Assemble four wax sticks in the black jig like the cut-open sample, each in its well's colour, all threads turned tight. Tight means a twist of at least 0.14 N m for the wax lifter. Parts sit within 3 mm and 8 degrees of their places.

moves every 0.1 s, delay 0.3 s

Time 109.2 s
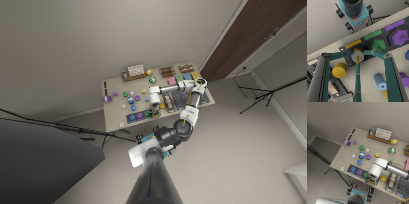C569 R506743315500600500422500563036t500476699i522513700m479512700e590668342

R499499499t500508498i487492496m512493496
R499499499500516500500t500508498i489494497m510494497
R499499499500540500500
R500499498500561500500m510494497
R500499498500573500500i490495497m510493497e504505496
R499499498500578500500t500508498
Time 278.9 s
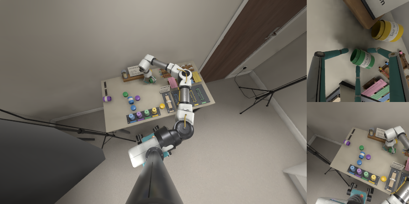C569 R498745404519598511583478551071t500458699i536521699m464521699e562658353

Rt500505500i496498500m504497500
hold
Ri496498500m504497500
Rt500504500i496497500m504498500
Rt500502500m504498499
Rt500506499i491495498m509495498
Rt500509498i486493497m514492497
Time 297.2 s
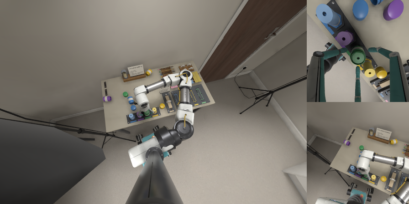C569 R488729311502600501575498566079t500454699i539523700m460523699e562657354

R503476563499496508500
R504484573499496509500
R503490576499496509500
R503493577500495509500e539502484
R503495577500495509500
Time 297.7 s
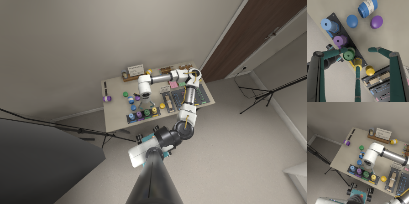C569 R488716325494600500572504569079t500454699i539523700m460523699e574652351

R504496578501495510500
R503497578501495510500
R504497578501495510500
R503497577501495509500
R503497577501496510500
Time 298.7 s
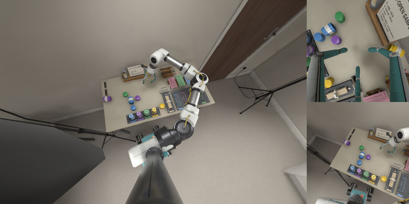C569 R488714392467594495558525578079t500454699i539523700m460523699e585657346

R503510572502496510500
R502520555502496509500
R501529537502497507500
R501530520502498505500
R501525510
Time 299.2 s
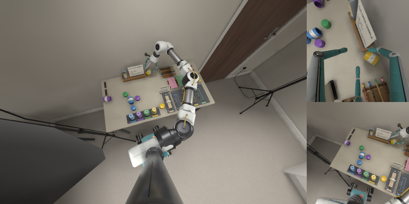C569 R488717422455589493549531581079t500454699i539523700m460523699e568661351

R500516504
R500510500501500501500
R499505499
hold
hold
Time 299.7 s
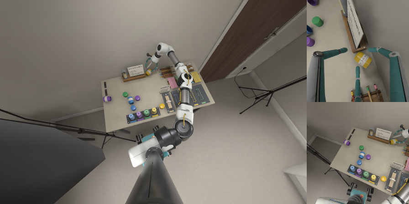C569 R488726428452587493546533583079t500454699i539523700m460523699e563665352

hold
R500499498
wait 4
R500499497
hold
hold
hold
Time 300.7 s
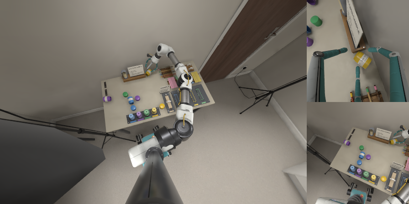C569 R488728428451587493546532583079t500454699i539523700m460523699e564666352

R501504498
R501512497
R501526497
R500536498
R500534498
R499527498
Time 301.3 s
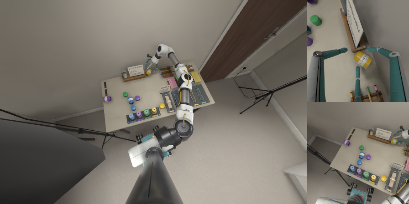C569 R489729428451587493546532583079t500454699i539523700m460523699e564667352

R500515498
R500509498
hold
hold
hold
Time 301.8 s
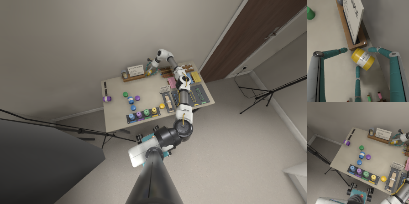C569 R489742428451587493546533583079t500454699i539523700m460523699e562673351

hold
Rt500505500i495497500m505497500
Rt500511500i490494500m510495500
Rt500502500i498499500m502499500
Rt500506499i492495498m508495499
Rt500503500i497498500m503498500
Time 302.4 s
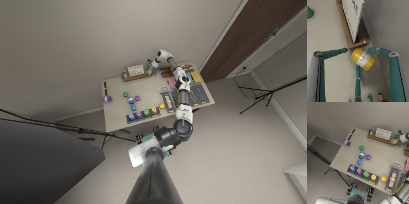C569 R489743428451587493546533583073t500457699i537521700m463521699e562673351

Rt500503500i496498500m504498500
Rt500505500i491496499m508496499
Rt500509498i485492496m515492496
Rt500509498i485492496
Rt500497501i499503500m503502500
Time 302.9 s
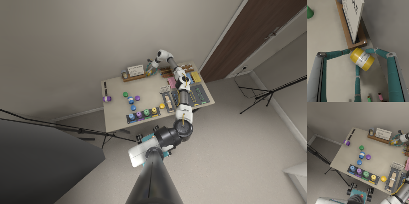C569 R489743428451587493546533583059t500464699i532517700m468518699e562673351

R499494498i499505501
R499486498t500494502i499506501m503504501
R500474498i497503501m504502501
R500461498t500499500
R500447497t500501500i496500500m505500500
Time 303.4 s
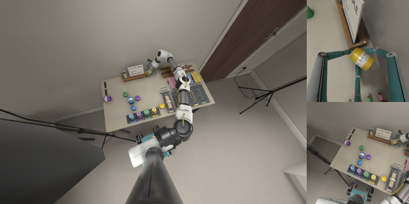C569 R489742428451587493546533583057t500467699i532517700m468517699e562673351

R499435497t500501500i495498499m505499499
R499428495499501501500m505498499
R498427491497502502500i495497499m506498499
R495444479490505506500i494497499
R490472462482508511500m506498499e519505495
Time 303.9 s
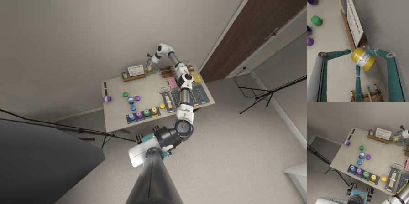C569 R489721427451587493546533582058t500466700i532519700m469519700e565663352

R488505450474511515500i493498498m506498498e527528489
R487530445469512518500m507497498e528544485
R487545445466512518500i493498498
R487552446465511517500m508498498
R488551450467509515500i492498499
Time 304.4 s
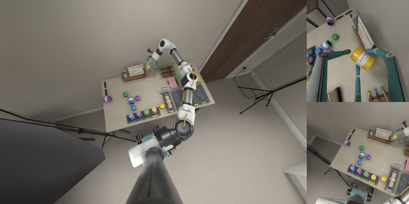C569 R484711413437575479548558566057t500466700i531517699m469518700e574666349

R490545458471507513500i492499499
R492536469477505510500m508498499
R494528478483504507500i491499499m509498499
R496520486489502505500
R498513492
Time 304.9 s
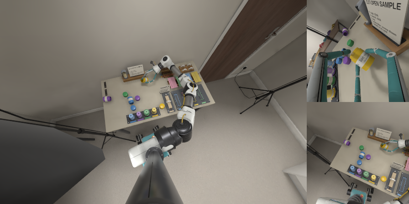C569 R479727394422550462540586530056t500466700i531517699m469517699e578683343

R499508495i490499499m510498499
hold
hold
Ri489498499
Rm511499498
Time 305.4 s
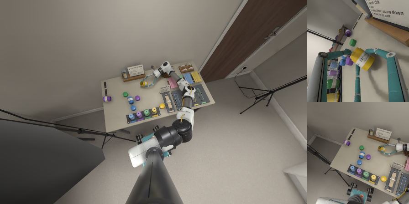C569 R478734390418540458536592518057t500466700i531518700m469517700e577691340

Ri489498498
hold
Ri488498498
R499500499i488498498
R499503499m512498498
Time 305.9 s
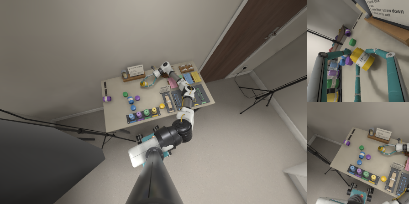C569 R478735390418540458536592518056t500466700i531517700m469517700e577691340

R500507498i488498497m512498497
R501506498i487498497
R502503499m513498497
R505500501501500498500
R507499502503500495500
R507499503506500489500
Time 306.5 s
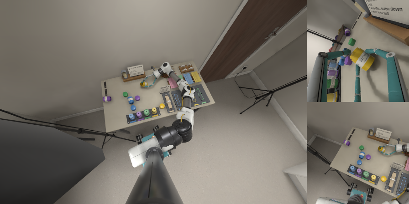C569 R478737390418540458536592518056t500466700i530517699m469517699e576692340

R506499502509500482500i487498498m514498498
R502498499513500473500
R498499497518500464500i486499498m515499498
R494500495522500457500
R491501494524500453500
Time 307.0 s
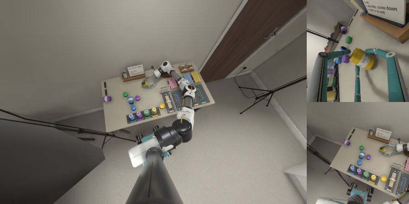C569 R481738391425553461548585524055t500466700i530516699m469516699e579685342

R490503494525500452500i485500498m515500498
R489503496524500455500
R492501498520501464500i485500498
R495501499514501474500
R498500500508501485500m516499498
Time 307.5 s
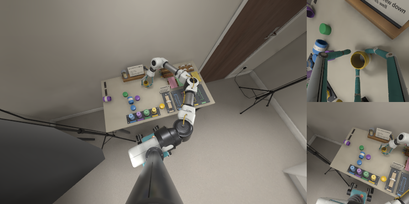C569 R481741391465592480582540541056t500466700i530516699m470517699e575670348

R499499499504500493500
Ri485499497
Ri484499497m516498497
Rm517498497
Ri484498497
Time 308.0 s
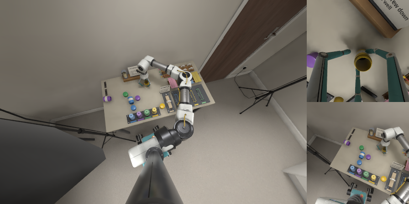C569 R482743392499600499589501545056t500466700i530518700m470518700e562661353

hold
hold
Rm517498496
R499500499i483498497
Rm518498496
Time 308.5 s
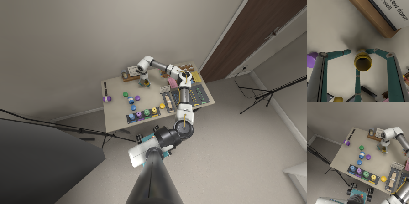C569 R482743392500600500589500545056t500466700i530518700m470518700e562661353

Ri483497497
hold
R499499498
hold
Rt500494500i488500497m513500497
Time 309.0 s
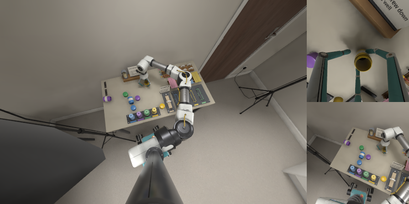C569 R482743392500600500589501545056t500466700i530518700m470518699e562661353

Rt500489500i494503498m507504498
Rt500490500i495504498m505505498
Ri496504498m503504498
Ri498502499m502502499
Rt500499500i499501500m501501500
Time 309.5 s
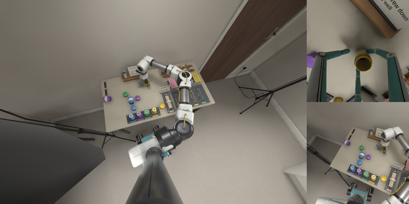C569 R481743392500600500589501545064t500458700i531520699m470521699e562661353

Ri500501500m499500500
Ri502500500m498500501
Ri503500500m497499501
Ri505499501m495499501
Ri505499501m495499501
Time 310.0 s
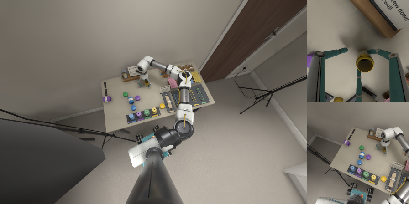C569 R481743392500600500589501545070t500455700i532524699m468524698e562661353

Rm496500500
Ri502500500
hold
R501498499
R503496500
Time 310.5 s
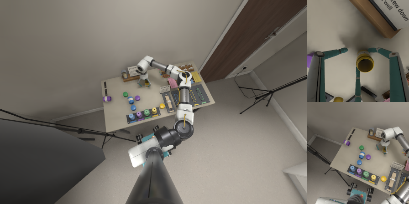C569 R481743392500600500589501545077t500455700i539523699m461523699e562661353

R507493502
R511490504
R513489505
R512490504
R509492503
R505494501
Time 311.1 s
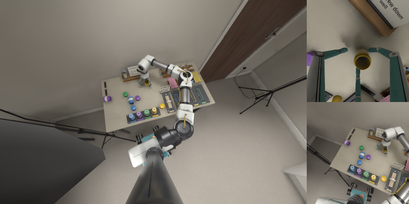C569 R485741393499600500589501545077t500455700i539523699m461523699e564660353

hold
hold
hold
hold
R500499499
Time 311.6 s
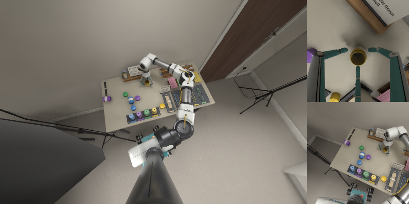C569 R487739394500600500589501545077t500455700i539523699m461523699e566659352

hold
R501499500
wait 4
Rt500505500i496497500m504497500
hold
Rt500505500i496497500m504497500
Rt500505500i496498500m504498500
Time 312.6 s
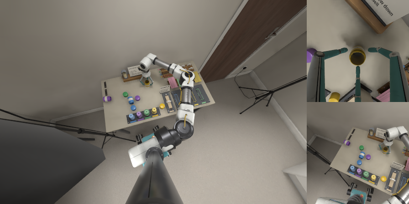C569 R487739395500600500589501545076t500456700i538522699m462522699e566659352

Rt500505500i496498500m504498500
Rt500505500i496498500m504498500
Rt500505500i496498500m504498500
Rt500506500i496498500m504498500
Rt500506500i496498500m504497500
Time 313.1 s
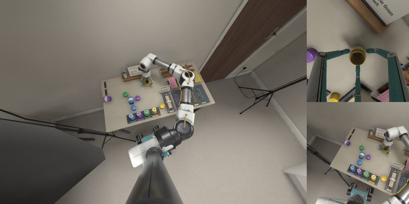C569 R487739395500600500589501545061t500464700i532519699m468519699e566659352

Rt500506500i496498500m504497500
Rt500501500i500499500m500499500
Rt500514496i483490495m517490495
Rt500529490i465479487m535480487
Rt500539484i452472477m548473477
R500495496t500537486
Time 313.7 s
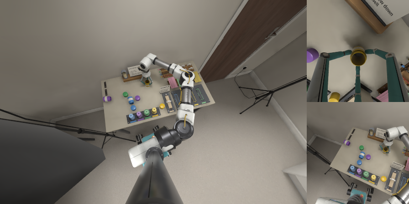C569 R487739395500600500589501545050t500470700i528517700m472516700e566659352

R501488492500499500500t500535487m547471477
R503481483500497500500t500534488i452471477
R506476470500495500500
R510473456500493500500e526488494
R513471442500491500500e533487491
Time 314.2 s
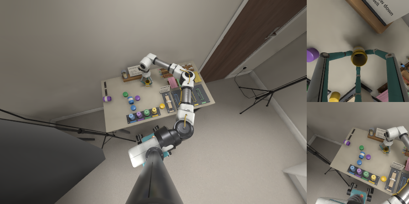C569 R488738394500600500589501545046t500475698i527517699m474517699e567659352

R516470433500490500500e533486490
R517472427499489499500m548472477
R518473426499489499500
R517475425499489499500
R517475425499489500500
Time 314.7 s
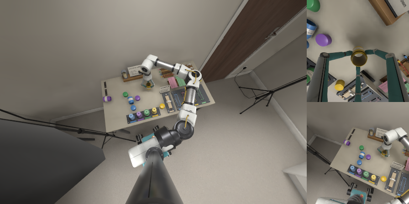C569 R492726374499600501583500555046t500475698i527517699m473517699e580653349

R518476425499489500500
R518477424499489500500e519491490
R518480424499489499500e513492493
R516485429499490499500e510491495
R514493438499492499500e506497497
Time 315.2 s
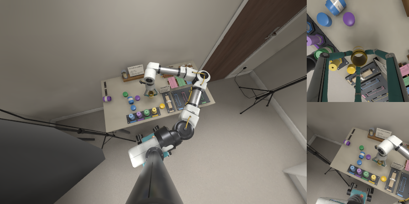C569 R499717347499600500575500566046t500475698i527517699m474517699e587650346

R511500452499494499500
R507505467499495500500t500533488i451472477m549472477
R504507479
R502508489
R501506495
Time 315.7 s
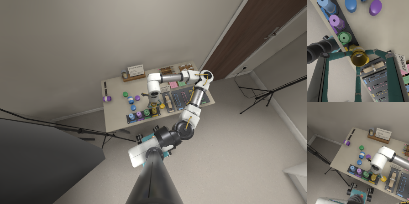C569 R505713321500600500566500575046t500475698i527517699m474517699e590648345

R500504498
hold
hold
hold
R499499498
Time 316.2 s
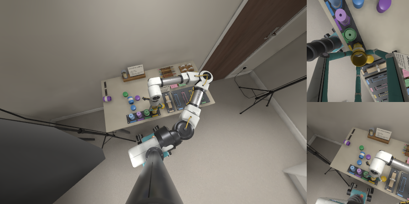C569 R507716316499600500563501577046t500475698i527517699m474517699e590649345

R498500497501500498500
R496501496502500497500i451473476m549473476
R495502495503500497500
R495503495503500497500
R497504495
R498505497
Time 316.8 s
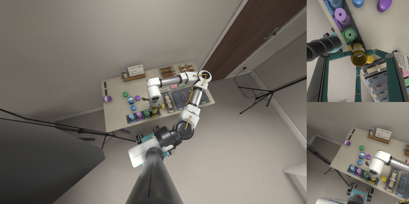C569 R506716315502600501564498577046t500475698i527517699m474517699e587649346

R499505498
R499505498t500532489
R499505498
R499505499
hold
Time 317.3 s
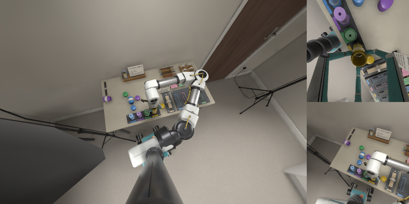C569 R506719315503600503563496577046t500475698i527517699m474517699e584650348

R500501499
Rm550474476
hold
hold
hold
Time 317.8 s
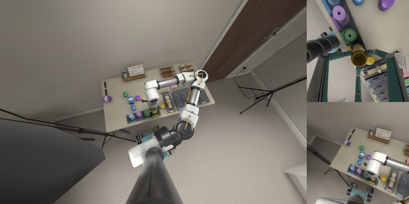C569 R506720315503600503563496577046t500475698i527517699m474517699e584651348

hold
R499499498
Ri450474477
hold
R499499498
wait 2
R499503498
R499508498t500531490i450474476
R499515498
R499520499
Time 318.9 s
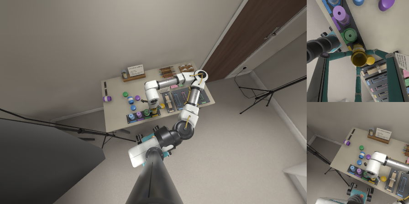C569 R505720315503600503563496577046t500475698i527517699m474518699e584651348

R500523499
R500524499
R500521499e506507497
R500519499
R499514499
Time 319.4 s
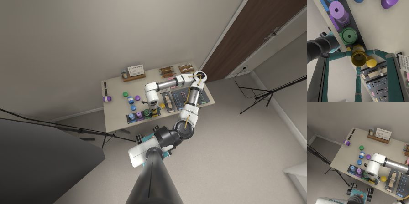C569 R505728315503600503563496577046t500475698i526518699m474517699e584655348

R499510499
R499509499
R499509499
R499509499
R499509499m550475476
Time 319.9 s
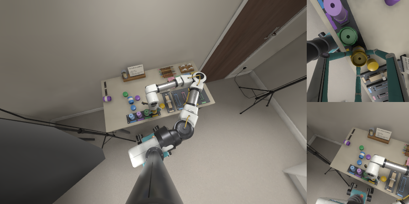C569 R505733315503600503563496577046t500475698i526518699m474517699e584657348

R500509499
R500507499
R500507499
Rt500535487i454471479m546471479
R499503499
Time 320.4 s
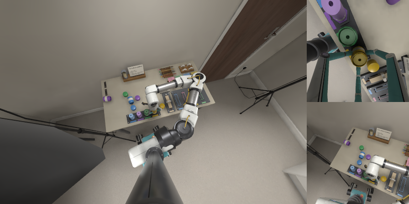C569 R505735315503600503563496577046t500475698i526518699m473518699e584657348

R499500499
R499498499
R499497498
hold
hold
hold
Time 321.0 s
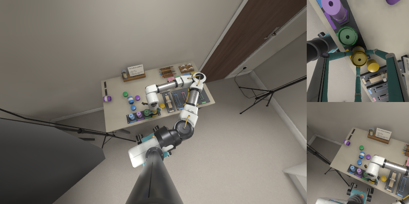C569 R506734315503600503563496577046t500475698i526517699m473517699e584657347

hold
Rt500527491i464478486m536478486
Rt500509498i487492497m513492497
Rt500499500i501500500m499500500
Rt500499500i501500500m499500500
Rt500499500i501501500m499501500
Rt500499500i501501500m499501500
Rt500493500i505502500m496502500
Rt500485501i509504500m491504500
R500499499t500488501i507502500m493503500
Rt500493501m497501500
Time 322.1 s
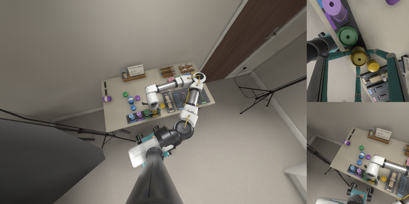C569 R505734314503600503563496577052t500472698i529519699m470519699e584657347

R500498499
R499491499
R498481499500501500500
R493469500500511501500
R485462503500523502500
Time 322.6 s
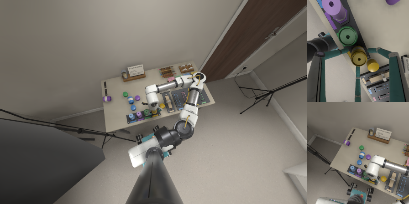C569 R506734314503600503563496577072t500458699i537522699m463521699e584657347

R464465509500542503500
R444474515500557505500e459489515
R429485519499568505500e447494517
R422492522499573506500e442498514
R420497522498575506500e442502511
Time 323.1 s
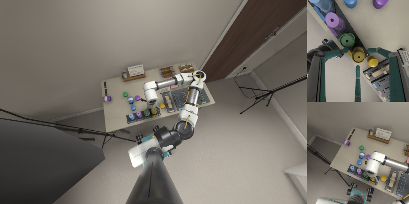C569 R498722317501600502583498555072t500458699i537522699m463521699e576652351

R420499522497575506500e445505508
R420501522496575506500e446506505
R421502522495575506500
R420503522494575506500
R420503522493575506500
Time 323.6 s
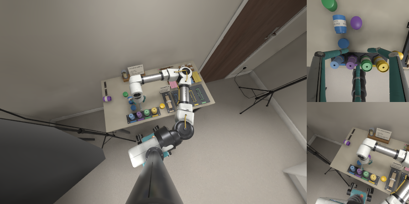C569 R467720326495600500591504458072t500458699i537522699m463521699e551652355

R420503522492574505500
R421503522491574505500
R421504522490574505500
R421505523489574505500
R421507523488574504500
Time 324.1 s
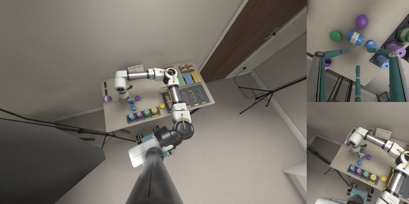C569 R438721334489599499518501402072t500458699i537522699m463521699e532655354

R423508522487573504500
R432510519488564503500
R444511515490553503500
R461512511493540503500
R475512507495529502500
